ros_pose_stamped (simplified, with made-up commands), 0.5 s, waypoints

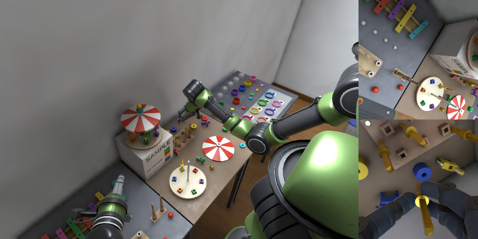R 673 -199 113, 39 20 -90, 29 90 33, 3, tips 0 -10 144, 12 10 146, -12 10 146. L 437 367 338, 52 -27 -81, 44 -73 52, 126, tips 0 75 145, 12 -74 147, -12 -74 147. Base. Camera 123 457 934, 48 -53 -70, -75 -67 0
right_pose: {position: {x: 0.6733, y: -0.1985, z: 0.1132}, orientation: {x: 0.178, y: 0.958, z: 0.137, w: 0.180}}
right_gripper: {position: 0.0034}
right_thumb: {thumb_x: 0.0000, thumb_y: -0.0104, thumb_z: 0.1441}
right_index: {index_x: 0.0115, index_y: 0.0102, index_z: 0.1457}
right_middle: {middle_x: -0.0115, middle_y: 0.0099, middle_z: 0.1460}
left_pose: {position: {x: 0.4369, y: 0.3672, z: 0.3376}, orientation: {x: 0.905, y: 0.293, z: 0.214, w: 0.220}}
left_gripper: {position: 0.1261}
left_thumb: {thumb_x: 0.0000, thumb_y: 0.0752, thumb_z: 0.1454}
left_index: {index_x: 0.0115, index_y: -0.0741, index_z: 0.1465}
left_middle: {middle_x: -0.0115, middle_y: -0.0741, middle_z: 0.1465}
base: {forward: 0.0000, left: 0.0000, turn_left: 0.000}

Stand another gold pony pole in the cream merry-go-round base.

right_pose: {position: {x: 0.6298, y: -0.1593, z: 0.1330}, orientation: {x: 0.495, y: 0.765, z: 0.277, w: 0.305}}
right_gripper: {position: 0.0000}
right_thumb: {thumb_x: 0.0000, thumb_y: -0.0049, thumb_z: 0.1425}
right_index: {index_x: 0.0115, index_y: 0.0056, index_z: 0.1435}
right_middle: {middle_x: -0.0115, middle_y: 0.0042, middle_z: 0.1432}
left_pose: {position: {x: 0.4368, y: 0.3675, z: 0.3368}, orientation: {x: 0.906, y: 0.294, z: 0.212, w: 0.220}}
base: {forward: 0.0004, left: 0.0003, turn_left: 0.000}
